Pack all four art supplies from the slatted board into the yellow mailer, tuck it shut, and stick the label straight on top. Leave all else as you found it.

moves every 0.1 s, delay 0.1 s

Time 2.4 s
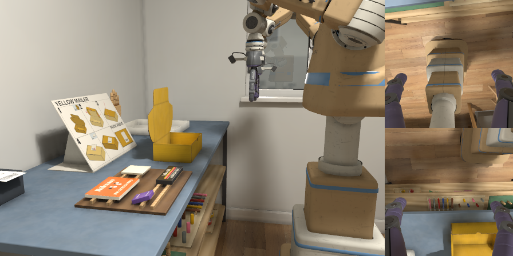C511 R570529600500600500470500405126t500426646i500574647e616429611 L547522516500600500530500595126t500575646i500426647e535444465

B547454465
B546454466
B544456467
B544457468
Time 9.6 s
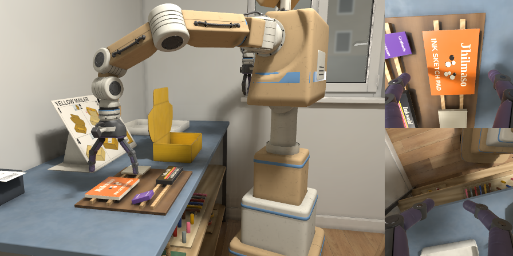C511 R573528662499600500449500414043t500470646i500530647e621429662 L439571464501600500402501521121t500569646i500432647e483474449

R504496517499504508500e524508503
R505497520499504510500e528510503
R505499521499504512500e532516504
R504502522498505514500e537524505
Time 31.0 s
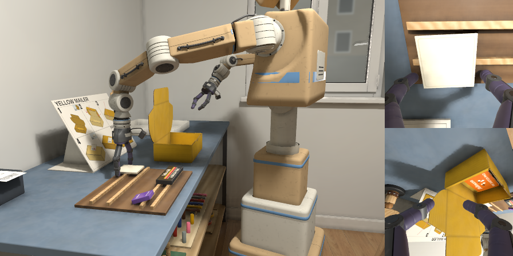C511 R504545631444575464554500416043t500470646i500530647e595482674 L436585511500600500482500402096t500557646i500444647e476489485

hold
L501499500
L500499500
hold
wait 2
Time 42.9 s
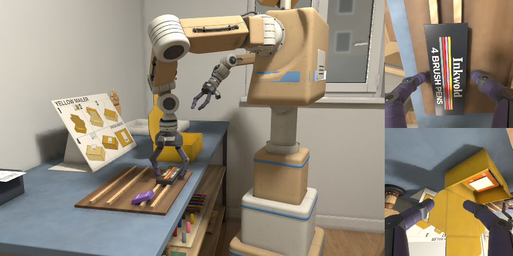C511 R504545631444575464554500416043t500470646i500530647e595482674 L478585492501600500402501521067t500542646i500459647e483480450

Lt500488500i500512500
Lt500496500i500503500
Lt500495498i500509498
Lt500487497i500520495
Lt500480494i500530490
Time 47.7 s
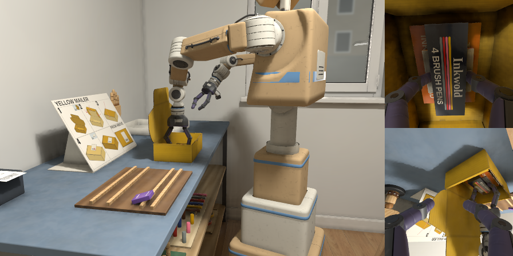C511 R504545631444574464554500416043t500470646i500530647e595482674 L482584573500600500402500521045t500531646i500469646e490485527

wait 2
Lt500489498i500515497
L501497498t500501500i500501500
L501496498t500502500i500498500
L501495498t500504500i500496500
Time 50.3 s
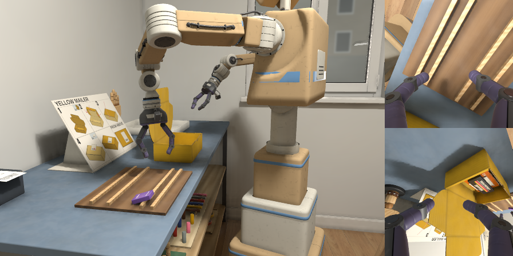C511 R504545631444574464554500416043t500470646i500530647e595482674 L467568494511599492408507461061t500539646i500461646e480472457

L489503457493472497500
L489503457494471497500
L489503456494471497500
L490503457494472497500
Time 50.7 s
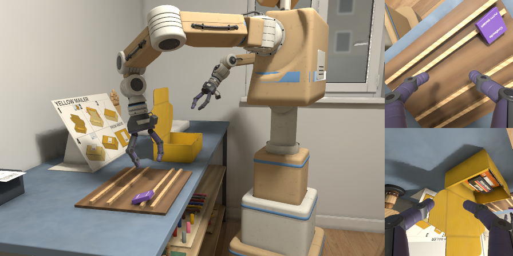C511 R504545631444575464554500416043t500470646i500530647e595482674 L462570473521597490437506423061t500539646i500461646e483475451

L490503458494472497500
L490503459494473498500
L491502465494477498500
L493501471495481498500
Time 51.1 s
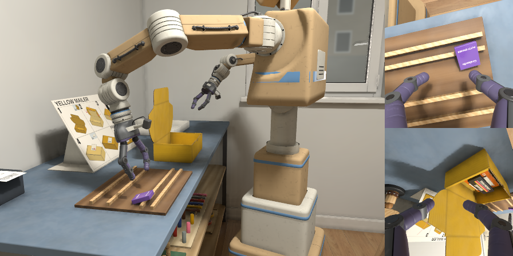C511 R504545631444575464554500416043t500470646i500530647e595482674 L457572456529595492472501404061t500539646i500461646e482479453

L496500481496488499500
L499500489498493500500e496504510
L500499495
L501498499
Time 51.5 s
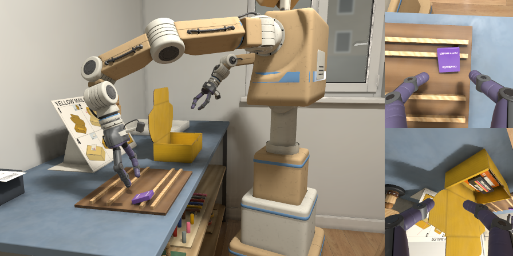C511 R504545631444575464554500416043t500470646i500530647e595482674 L455573448533594494488498401061t500539646i500461646e480481457

hold
hold
hold
hold
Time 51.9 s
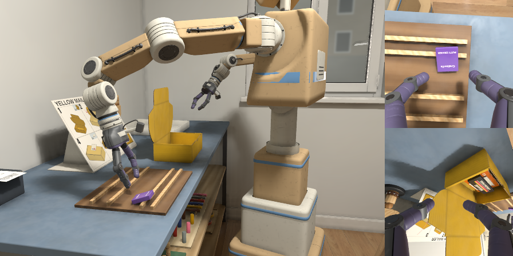C511 R504545631444575464554500416043t500470646i500530647e595482674 L455573448532594494487498401061t500539646i500461646e480481457

L504497502
L504497503
hold
hold
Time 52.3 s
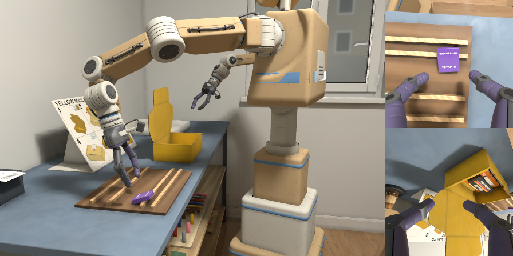C511 R504545631444575464554500416043t500470646i500530647e595482674 L455572449532594494487498401061t500539646i500461646e480480456

hold
L505506500
L508514499500500501500
L510518499
L509518499
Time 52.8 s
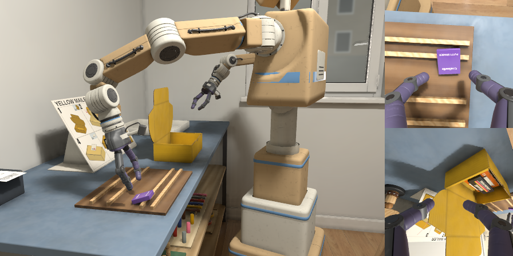C511 R504545631444575464554500416043t500470646i500530647e595482674 L457577449532595493487497401061t500539646i500461646e481483454

L508515500500500501500
L507513500
L506511499
L505509499
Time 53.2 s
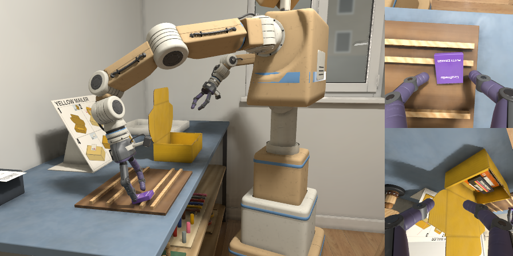C511 R504545631444575464554500416043t500470646i500530647e595482674 L460584448531595493487497401061t500539646i500461646e482486454

L504505500
hold
hold
Lt500494500i500506500
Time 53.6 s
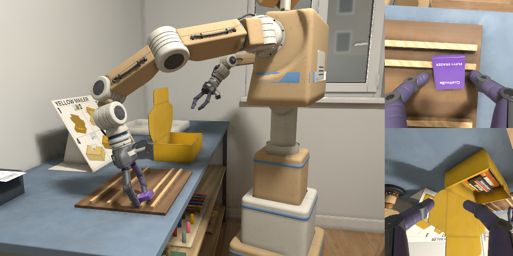C511 R504545631444575464554500416043t500470646i500530647e595482674 L460586448531595493487497401061t500539646i500462646e482487453

Lt500488500i500512500
Lt500488500
Lt500490500i500512500
Lt500496499i500506499
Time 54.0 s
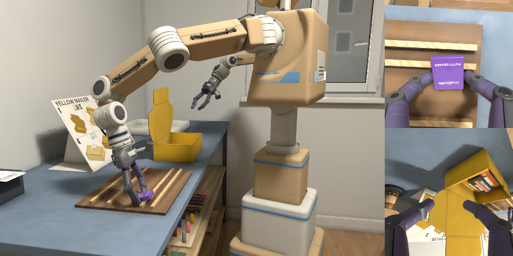C511 R504545631444575464554500416043t500470646i500530647e595482674 L460586448531595494487497401042t500528646i500470647e483487453

Lt500489497i500517496
Lt500482494i500527491
Lt500481494i500529490
L501497500t500480493i500530489
L500492501t500480493
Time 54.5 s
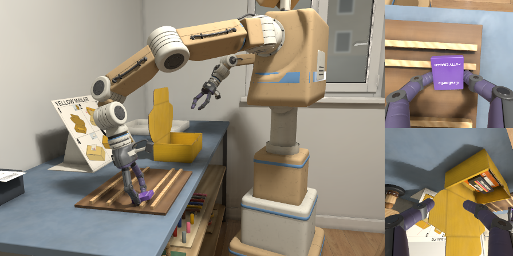C511 R504545631444575464554500416043t500470646i500530647e595482674 L460586448531595493487497401039t500527646i500472646e483487453

L498485502t500485496i500522494
L499475505501504501500t500491498i500514497
L502466510502510501500
L508462520503518502500
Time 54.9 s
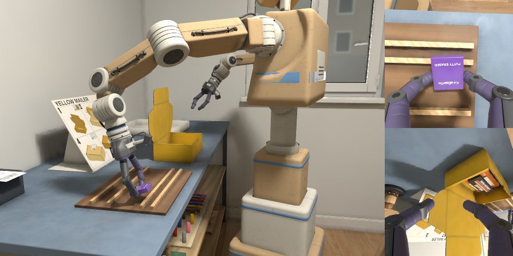C511 R504545631444575464554500416043t500470646i500530647e595482674 L459577450530595493481499402040t500528646i500471647e484481450

L512463529504524503500t500488497i500518495
L513474536505528503500t500486496i500521494e503482492
L512485540506529502500t500484495i500523492e498485504
L511493544506529502500t500483494i500526491e493489511
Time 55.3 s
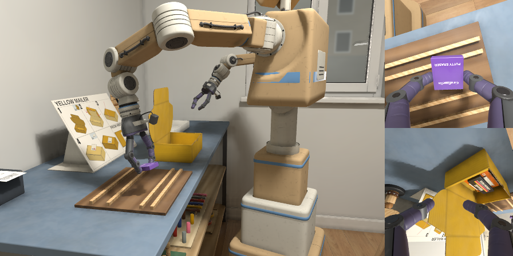C511 R504545631444575464554500416043t500470646i500530647e595482674 L463567464522597489446503416039t500527646i500471646e486473445

L512496546505528502500t500485495i500523492
L512497547505528503500t500486496i500521494
L512497548506529503500t500489497i500518495
L512497547506528502500t500490497i500516496
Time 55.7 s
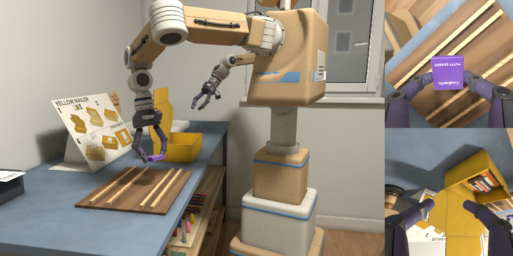C511 R504545631444575464554500416043t500470646i500530647e595482674 L467566483513599489417505445039t500527646i500471646e482471451

L512497548506528502500t500488497i500519495
L511497547506528503500t500485496i500522494
L510497547507529503500t500483495i500524492e491496530
L511497546506528503500t500481494i500527491e491494530
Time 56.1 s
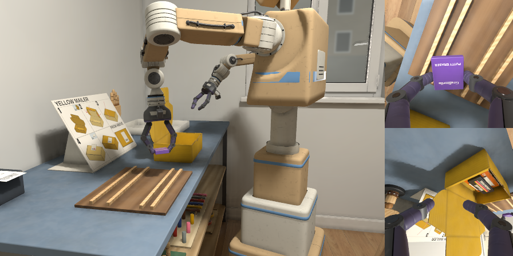C511 R504545631444575464554500416043t500470646i500530647e595482674 L471565503505600493401504484039t500527646i500472646e478470463

L511497546506527503500t500480493i500530489
L511497548505523502500t500482494i500526491
L511498550504518502500t500485496i500523493
L512498556503510501500t500491498i500515496
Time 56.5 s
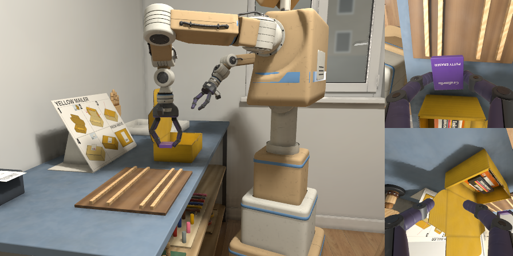C511 R504545631444575464554500416043t500470646i500530647e595482674 L475565521501600498401501515039t500527646i500472646e476469473

L513499558i500514497
L513499560
L514499560t500489497i500516496
L513499560t500487496i500519494e515502559
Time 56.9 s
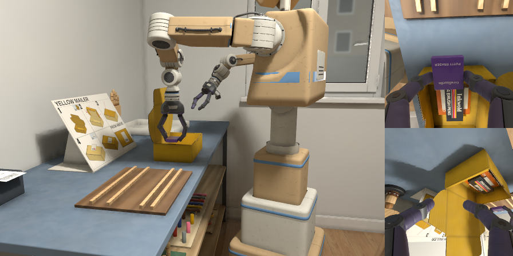C511 R504545631444575464554500416043t500470646i500530647e595482674 L480565549501600500402501521040t500528646i500471647e477471501

L513499555t500485495i500522493
L510498547t500483495i500525492
L508499536t500482494i500527490
L506499525t500480493i500530489
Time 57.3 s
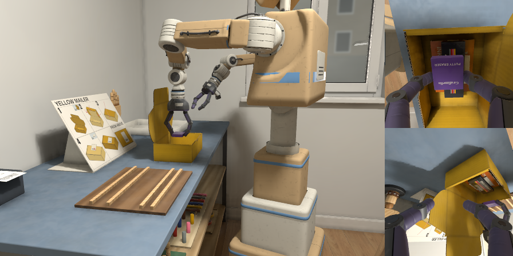C511 R504545631444574464554500416043t500470646i500530647e595482674 L484565569501600500402501521039t500527646i500472646e485472521

L504499514t500483495i500526491
L502498506t500489497i500518495
Lt500491498i500514497
hold
